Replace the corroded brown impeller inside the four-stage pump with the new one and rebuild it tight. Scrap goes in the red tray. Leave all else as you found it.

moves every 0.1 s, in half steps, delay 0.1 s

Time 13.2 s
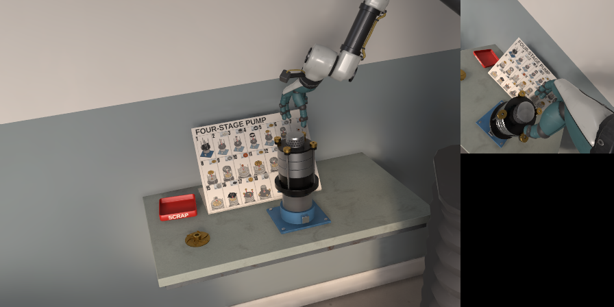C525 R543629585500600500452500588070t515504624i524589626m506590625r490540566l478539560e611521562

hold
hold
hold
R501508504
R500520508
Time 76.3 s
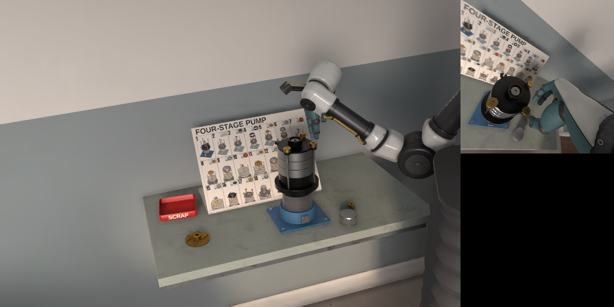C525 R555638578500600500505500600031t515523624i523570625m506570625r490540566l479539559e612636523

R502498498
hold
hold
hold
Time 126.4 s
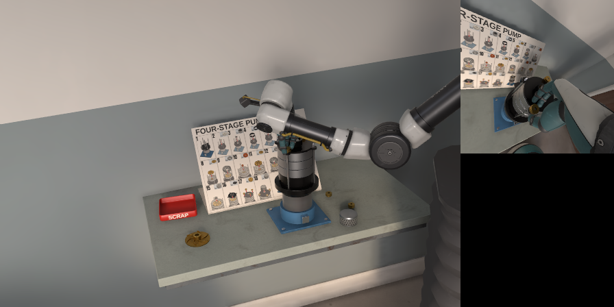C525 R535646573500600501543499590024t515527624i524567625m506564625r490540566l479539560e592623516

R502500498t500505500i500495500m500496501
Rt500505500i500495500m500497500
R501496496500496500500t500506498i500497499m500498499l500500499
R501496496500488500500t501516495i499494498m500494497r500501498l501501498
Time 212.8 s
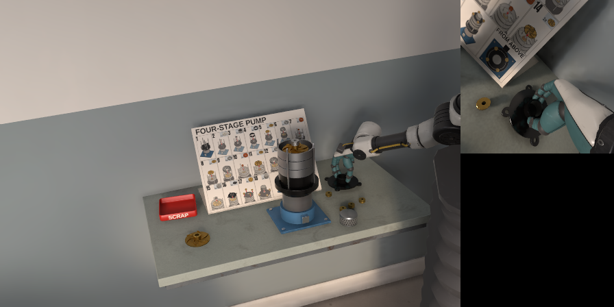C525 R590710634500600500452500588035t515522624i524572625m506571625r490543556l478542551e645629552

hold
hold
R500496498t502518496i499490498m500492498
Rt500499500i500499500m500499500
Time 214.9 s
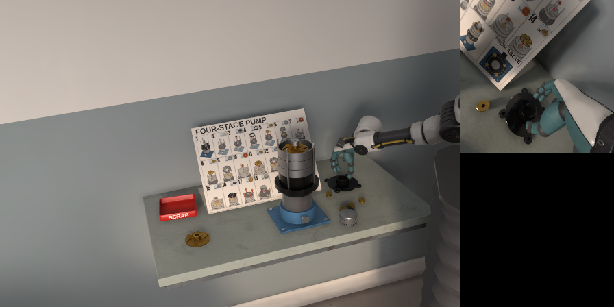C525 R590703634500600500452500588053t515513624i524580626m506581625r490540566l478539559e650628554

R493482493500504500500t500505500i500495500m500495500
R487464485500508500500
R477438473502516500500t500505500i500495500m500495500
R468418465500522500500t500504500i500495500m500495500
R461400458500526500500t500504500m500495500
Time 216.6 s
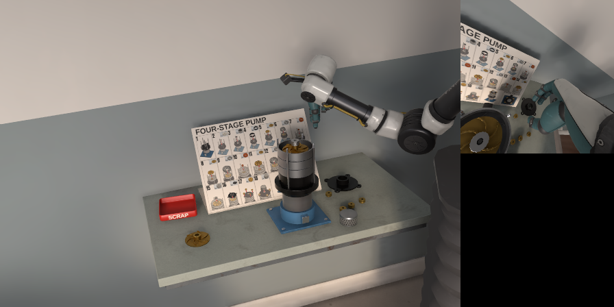C525 R557638601499600500520500598034t515522624i524571626m506571626r490540566l479539559e610628538

R425490422500524500500
R446504443500518500500
R468512463500512500500
R487510481
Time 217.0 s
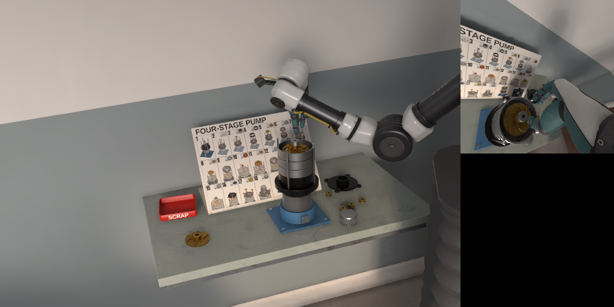C525 R543637587500600501535499594034t515522624i524571626m506571626r490540566l479539559e597624527

hold
hold
R500514498500508502500
R500530498498514502500
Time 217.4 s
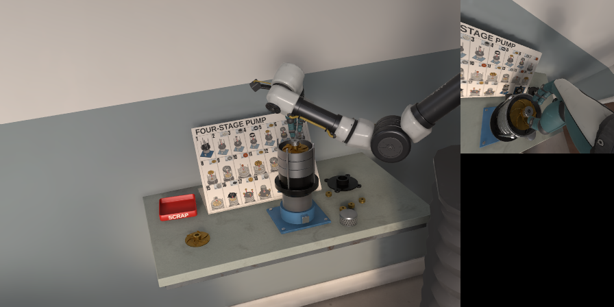C525 R542639586500600500536500593034t515522624i524571626m506571626r490540566l479539559e596624526

R501538496498514500500
R502532498500510500500
R503518496
R502506498
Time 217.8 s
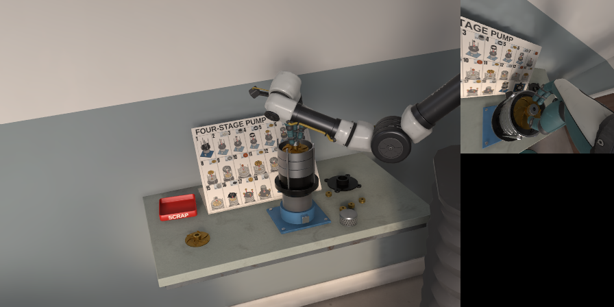C525 R542646586500600500544500590034t515522624i524571626m506571626r490540566l479539559e597625525

hold
hold
Rt500511500i500494500m500490500
R501496496500502500500
Rt500507500i500494499m500494499
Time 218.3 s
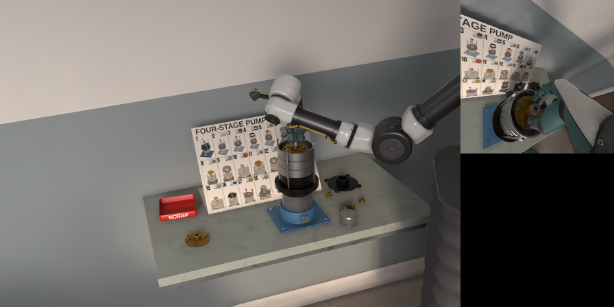C525 R542647586500600500544500590026t515527624i524569626m506567626r490540566l479539559e597625525

R500496498500498500500t500498500i500493500m500496500
R502496498500490500500t502517494i499491497m500491496r500500499l500500499
R502496498500478500500t504535485i498483494m499482492r500500497l500500498
R501496496500446500500t506546475i497479490m499478487l500500497
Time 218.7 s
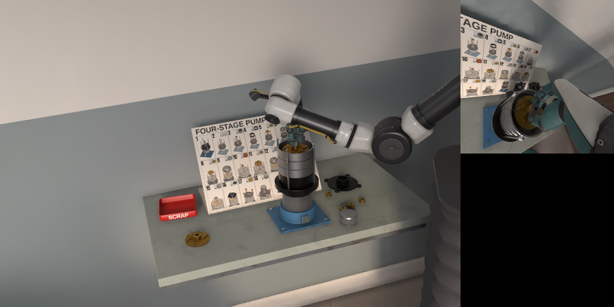C525 R542647586500600499541501591017t515530624i524562625m506562625r490540565l479539559e598626525

R500494498502414500500t506542478i497480492m499480489r500500497
R502494498502394500500t505540479r500500497l501501497
R506494501502388500500t503535482i495484494m504482491r500500497
R504494503500386502500t499531485i496485494m505486493r500500497l501501498
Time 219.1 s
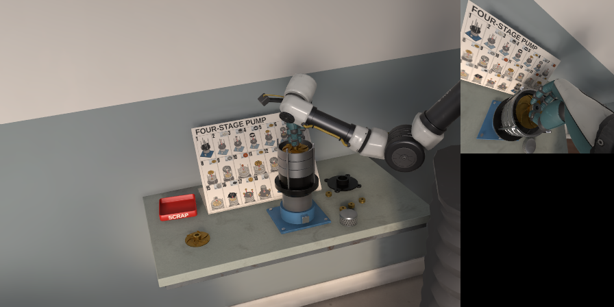C525 R542647585500600500486500599010t520534623i525561625m500558624r490540562l479539556e612634527

R502494502500384502500t496526489i497487495m505489495r500500497l500500498
R500494502502386500500t494521492i498489496m505491496l500500498
R498494500502386500500t492517494i497491497m504493497r500501497l500500498
R496496497500386500500t491513495i497493498m503494497l500501498
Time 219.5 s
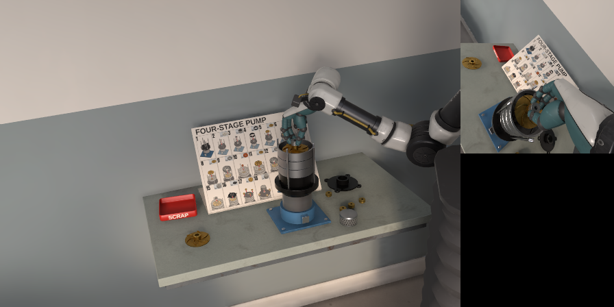C525 R543647586500600500421500561013t520533624i525561625m504560625r490540558l479540553e628633543

R498496498498386502500t492511496i497495498m502495497
R500496498498386502500t494509497i498496499m501495498r499501499
R500496500498388502500t497512496m500493497r499502499l500501499
R498496500498388500500t499519494i498492498m500489496l500501500
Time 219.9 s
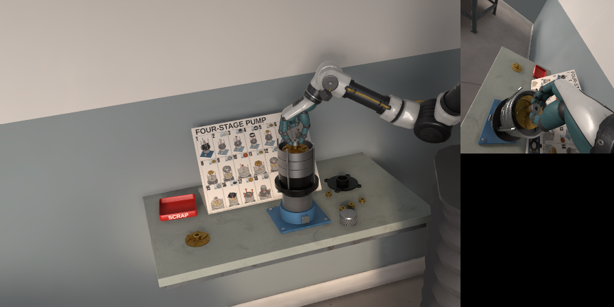C525 R543647586500600500401500490016t513531624i524561625m506562626r490541557l479541551e633623558

R498496500500388500500t501525491i497489496m500486494
R498496500500386500500t502526490
R498496498498392502500t502525491
R498496498498428500500t501523491m500487494
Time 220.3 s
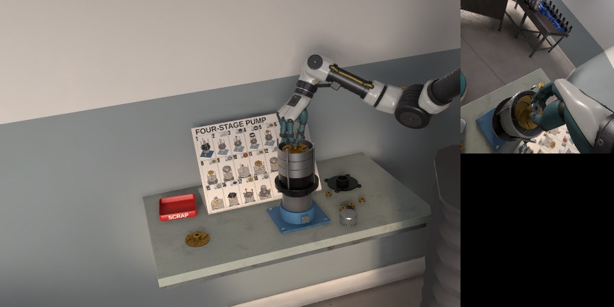C525 R543647586500600501434501425014t513532624i524561625m506562626r490543556l478542551e615613559

R499496496498468500500t501522492i497490496m500488494
R501494496500492500500t501521493m500489495
Rt500520493i498491497
hold
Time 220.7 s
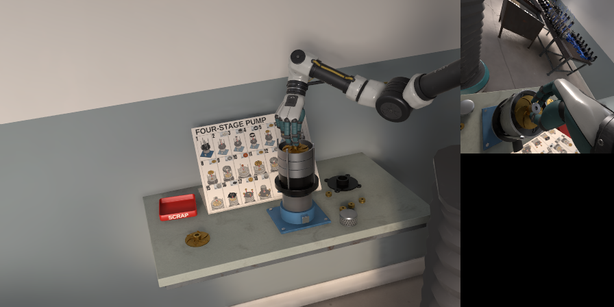C525 R543647586499600500453500412015t514532624i524561625m506562626r490543556l478542551e610610559

Rt500510497i499495499m500494498
Rt500500501i499500500m500499500
R499496496500502500500t500498500i499502500m500502500
R499496496500508500500t500496500i499504500m500505500
R501496496500532500500t500495499i500507500m500509499r500499502l500499501
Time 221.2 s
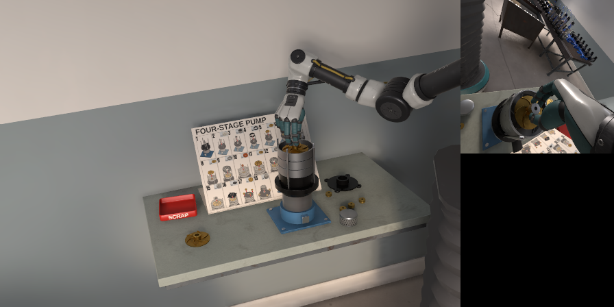C525 R542646586500600500453500412019t514529625i524563625m506563626r490543556l478542551e610611558

R502496498500570500500t500495499i500507500m500507499r500497503l500500503
R506498499500600500500i500504500m500503500r500498506l500499504
R507496497500612500500t501499500r500499504
R503496494500614500500r500500503l501498505
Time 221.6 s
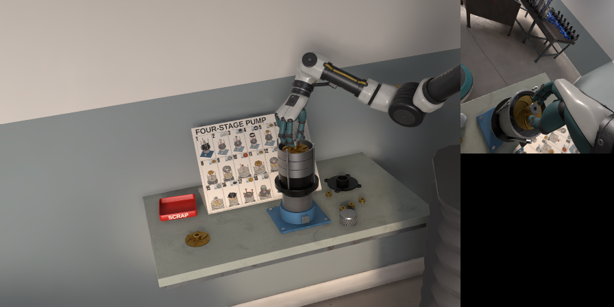C525 R542646586500600500417500445031t514524624i524570625m506570625r490540560l478541555e628619560

R499496494500612502500r500500502l501498503
R497498495500612502500r500500502l501499503
R498498498500614500500r500500502
R498498498500614500500r500500502l500500501
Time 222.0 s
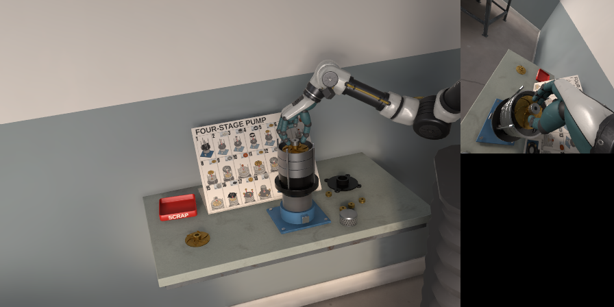C525 R542646586499600500401499517030t515524624i524570625m506570626r490540563l479539558e633629551

R500498498500616500500r500500502l500500501
R500498498500614498500
R500498498498614498500
R501498496498614498500
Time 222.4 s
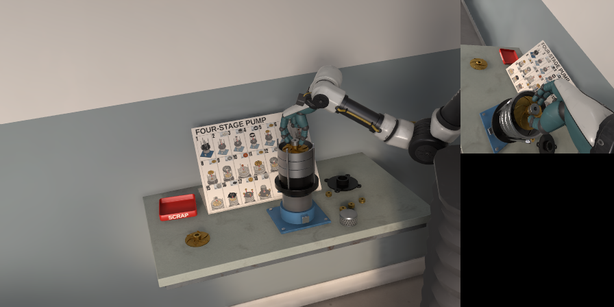C525 R542646586499600500441500581030t515524624i524570625m506570626r490540565l478539560e619635533

R501498496500616498500
R501498496501614496500
R501498496499616496500
R501498496499592496500
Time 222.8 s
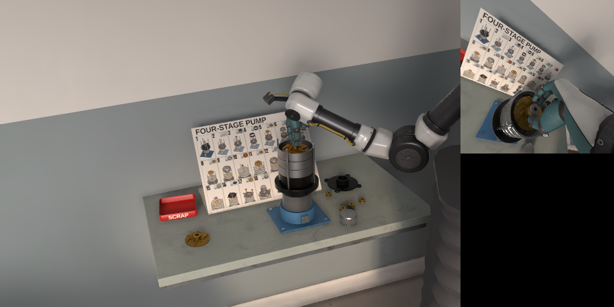C525 R542646586499600500514500599030t515524624i524570625m506570626r490540566l478539560e602629525

R501496496500550498500
hold
R503494494500502500500
hold
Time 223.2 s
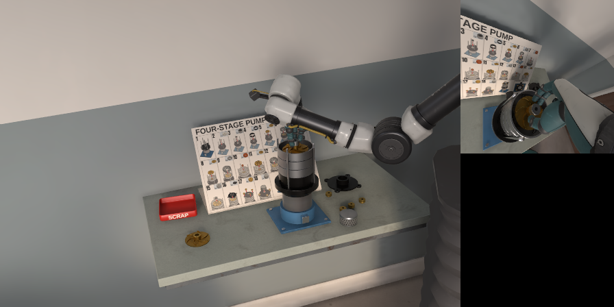C525 R542646586500600500544500590030t515524624i524570625m506570626r490540566l478539560e597625525

R501496496t500505500i500495500m500494499
Rt500509500i500491500
Rt500503501i500496501
Rt500503500i500496500m500496500
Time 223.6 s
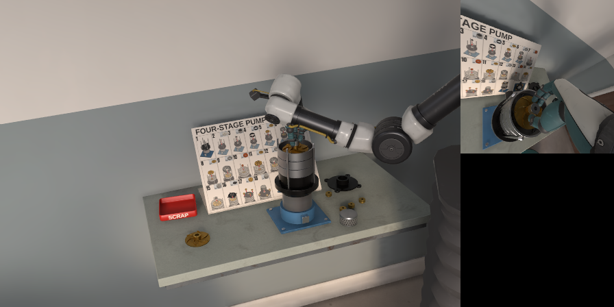C525 R542646586500600500544500590020t515529624i524564625m506565625r490540566l478539560e597625525

R502496498500498500500t500504499i499498499m500498500
R502496498500492500500t501514496i498493498m500494498r500501498l501500498
R500496498500480500500t502519494i498491497m500492496r500500497
R500496498500446500500t502518494l501500497
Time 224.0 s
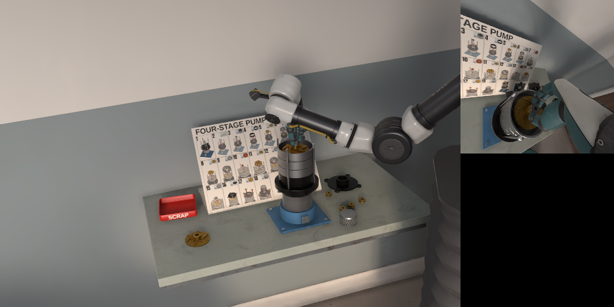C525 R542646586500600500541500591017t515530624i523563625m506563625r490540565l479539559e598626525

R502496498500412500500t502519494i499490497m500491497r500500497
R502496498500392502500t502520493r500500497l501500497
R502496498502386502500t501518494
R500496498502386500500t501521493i498490497m499490496r500500497l500500498
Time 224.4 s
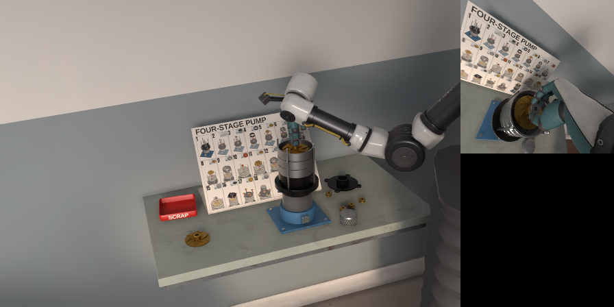C525 R542646586500600499485501599016t516531624i524562625m507562625r490540561l479539556e612634528

R500496498502386500500t501524491i498489496m499489495l500500498
R500496498500388500500t501527489i498487495m499488494r500501497l500500498
R500498498500388500500i498488496l500501498
R500498498498388500500
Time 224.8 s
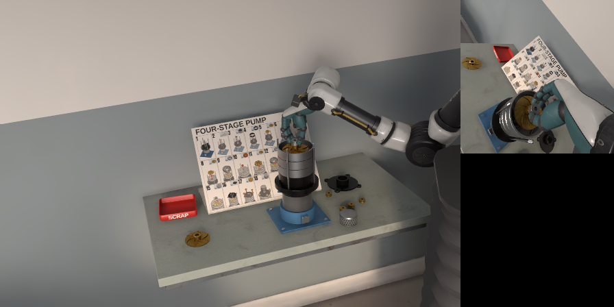C525 R542646586500600500421500561015t516531624i524561625m506561625r490540558l479539553e628633543

R500496498498386502500r500501499l500501499
R500498498498388502500
R500498498498388500500
R498498498498388500500t501525490r499501499l500501499
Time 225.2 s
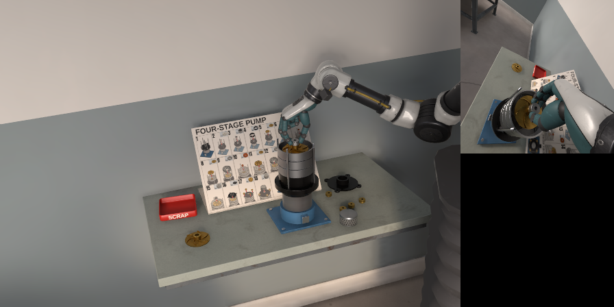C525 R543646586500600501401500489015t516532624i524562625m506562625r490541557l478541552e633623558

R498498498498388500500
R500498498500386500500
R500498498500394500500
R501496496500428500500
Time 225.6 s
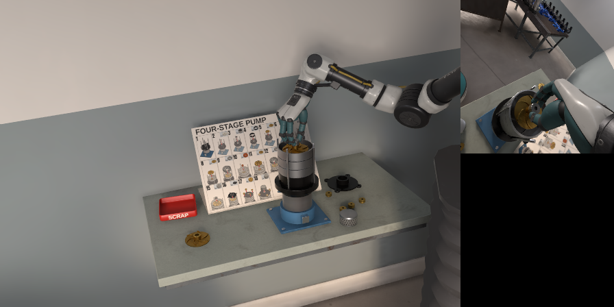C525 R542646586500600500435500424015t516532624i524562625m506562624r490542556l478542551e615613559

hold
hold
hold
R501496496500500500500t500513496i499494498m500494498
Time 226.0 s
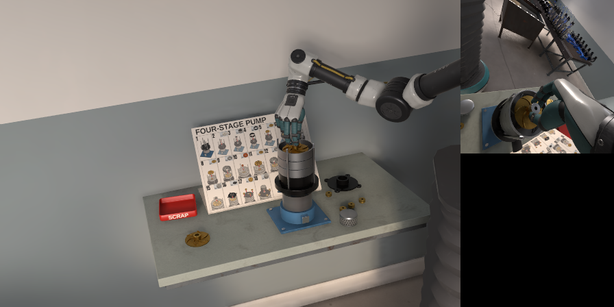C525 R542646586499600500453500412015t516532624i524562625m506562624r490542556l478542551e610611559

Rt501500500i500500501m500499500
R501496496500504500500t500498500i500502500m500502500
R501496496500516498500t500496500i500504500m500504500
R502498498500552498500t499495500i500507500m500507500r500499502l500499501
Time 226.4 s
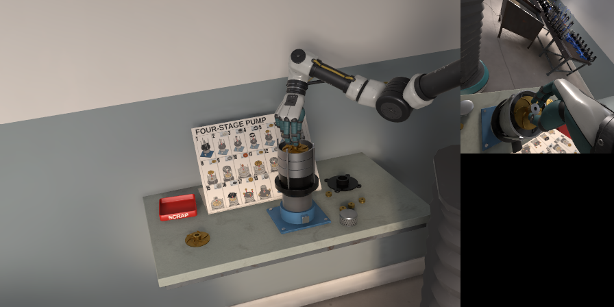C525 R542646586500600500450500413020t516528624i524564625m506563625r490542556l478542551e611611559

R502498498500588500500t499495500i500506500r501497503l500499504
R505498497500608500500t499497500r500499506l500499503
R503494496500612502500m501501500l501499505
R501496494500614502500r500500504
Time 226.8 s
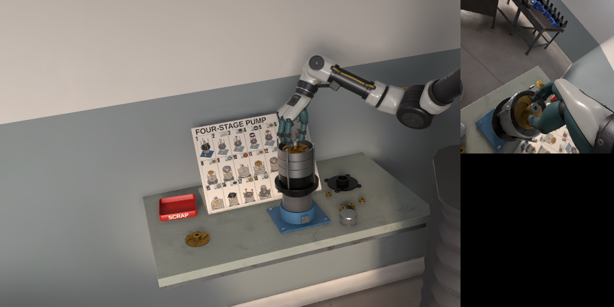C525 R543646586500600500408500461030t515524624i524570625m506569625r490540561l478540555e629620560

R499496496500612502500r500500502l500500503
R499498496500614500500r500500502l500500502
R498498498500616500500r500500502
R498498498500616500500r500500502l501499502
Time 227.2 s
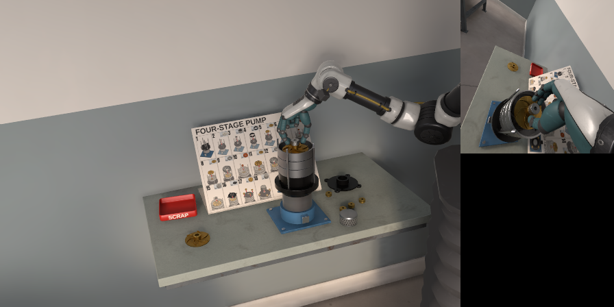C525 R542646586499600500406499535031t515524624i524570625m507569625r490540564l478540558e632630549

R501498496500616498500r500500502
R501498496500614498500
R501498496500614498500
R500498498498614498500
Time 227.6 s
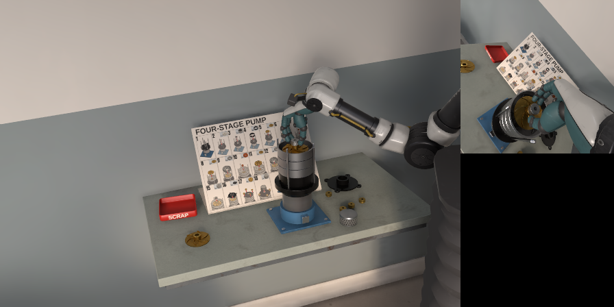C525 R542646586498600500457500590031t515524624i524570625m507569625r490540566l479539560e617635531

R501498496498614498500
R499498496499614496500
R499498496499606496500i500499500
R501496496500572498500
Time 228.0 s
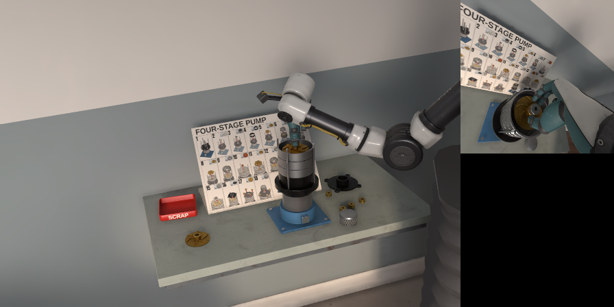C525 R542646586499600499531501595031t515524624i524570625m507569625r490540566l479539560e600627525

R503496496500532498500
hold
hold
hold
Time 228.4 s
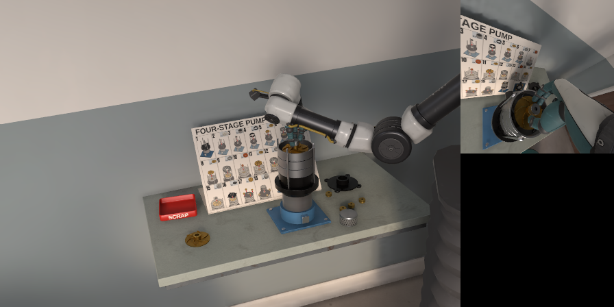C525 R542646586500600500544500590030t515524624i524569625m507569625r490540566l479539560e597625525

Rt500505500i500495500m500496500
R500496498500500500500
Ri500494500m500496500
R502496498500498500500t500504500i500495500m500496500
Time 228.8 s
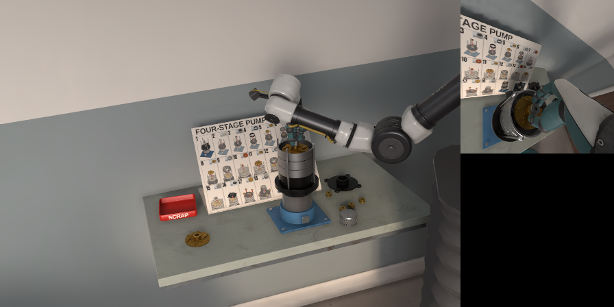C525 R542646586500600500544500590022t515528624i524564626m507565625r490540566l479539560e597625525

R501496496500492500500t500504500m500496500
R501496496500478500500t500499500i500499500m500499500
R501498496500446500500t501509497i499495498m499497498r500500499l500500499
R503498496500412500500t502519493i498490496m499491496r500500497l500500497
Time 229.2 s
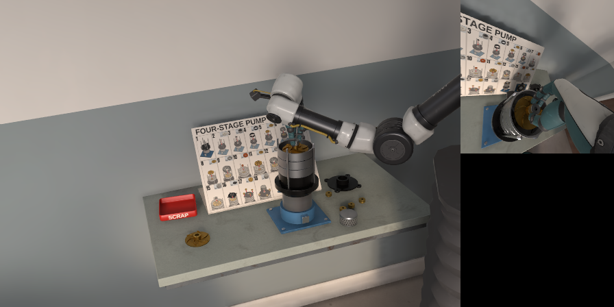C525 R542646586500600499529501596018t515529624i524562626m506564625r490540566l479539560e600627525

R503498496502392502500t502527490i497486495m499488495l501500497
R502496498502388502500r500500497
R502496498502388500500i498486495m500488495r500500497l501501497
R502496498500386500500
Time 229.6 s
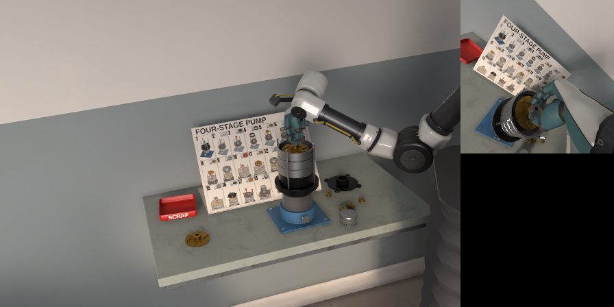C525 R542646586500600500457500590015t516531624i523561625m506562624r490540562l479539556e616635530

R502496500500388500500r500500497
R502496498500388502500t500525490r500501497l500500498
R502496498500388502500
R502496498500388500500i497488495r500501497l500500498
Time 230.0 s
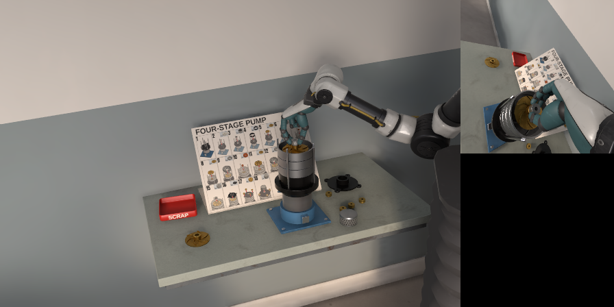C525 R542646586500600500407500536015t516531624i524560625m506562624r490541559l479540553e632631548

R500496500498388500500
R500496500498388500500
R500496500498386502500r500501499l500501499
R500496500500386502500
